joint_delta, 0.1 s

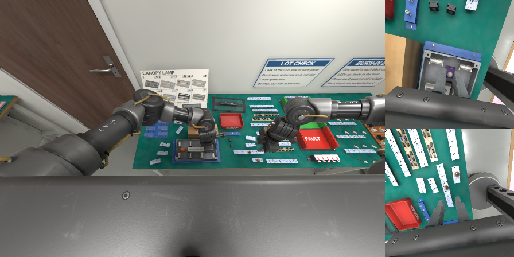R joints 79 55 -116 123 -62 -24 63, 355 -351 142, 0 0 -100, -100 0 0, 26. L joints 65 -11 -114 74 -55 -18 -97, 384 -105 44, 0 -18 -98, -100 0 0, 17. Torso joints 864. Base. Camera 115 0 782, 48 0 -88, 0 -100 0

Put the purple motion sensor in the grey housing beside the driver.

R500500500500500500501500 L489499491485515498487493 B500500500
